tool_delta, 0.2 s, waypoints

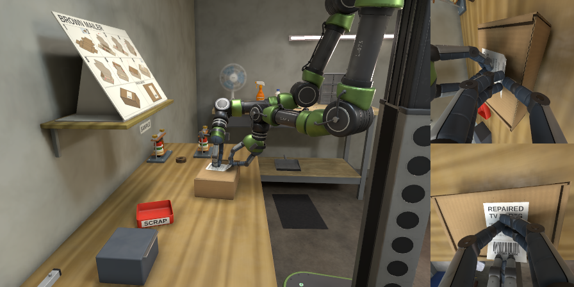R -1 406 1079, -8 99 -12, 19 13 97, 0, tips 0 -4 145, 12 4 147, -12 6 146. L 70 396 1065, -70 70 15, 68 72 -14, 0, tips 0 9 145, 12 -4 146, -12 -5 146. Base. Camera 498, 0 28 96, 100 1 0

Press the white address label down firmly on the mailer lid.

R499502509500500500501t500501499i500497499m500499500 L500500500500500500500t500491496i500508497m500506498 B500500500
